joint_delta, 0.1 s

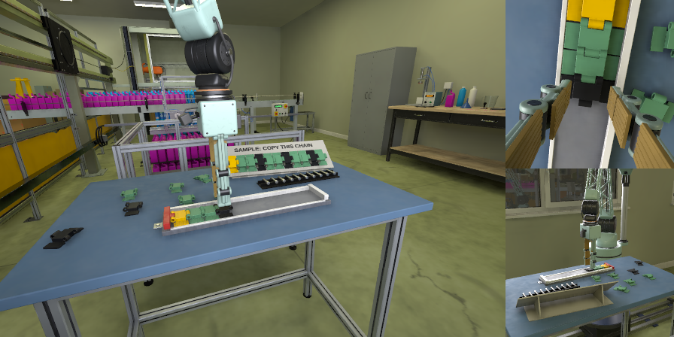R joints 44 23 127 0 30 46, 436 -399 67, 0 -1 -100, 100 0 0, 52. Torso joints 27. Camera -152 -304 324, 91 -29 -31, -31 -95 -3

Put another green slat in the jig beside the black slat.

R466500485499521524500
